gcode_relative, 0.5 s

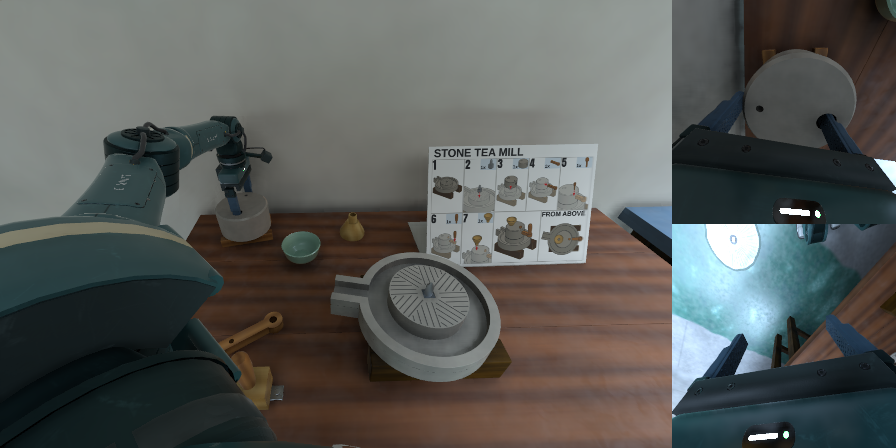R 328 -351 310, 0 0 -100, 0 100 0, 110. L 410 701 94, 1 0 -100, -76 -65 -1, 102. Base. Head 42 38. Camera 93 58 543, 58 53 -62, 68 -74 0

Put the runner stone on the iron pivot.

T2 G91 G1 X-0.2 Y0.2 Z-2.3 A0.0 B-0.2 C-0.2 S85.2
